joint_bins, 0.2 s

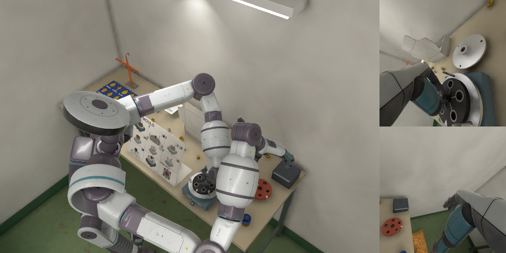R joints 98 35 -49 106 56 -108 52, 724 -124 1328, 0 0 -100, 100 0 0, 119, tips 21 -14 152, 30 130 154, 6 130 155. L joints 113 22 -122 111 100 -101 163, 477 107 917, -42 4 -91, -8 -100 -1, 5, tips 23 -40 153, 24 -75 155, 9 -56 79. Torso joints 516. Base. Camera 388 -939 2440, 2 69 -72, 100 -7 -4

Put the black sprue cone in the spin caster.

128 128 128 128 128 128 128 255 128 128 128 128 128 128 128 128 128 127 128 128 127 127 129 128 0 127 129 128 128 128 128 128 128 128 128 128 128 128
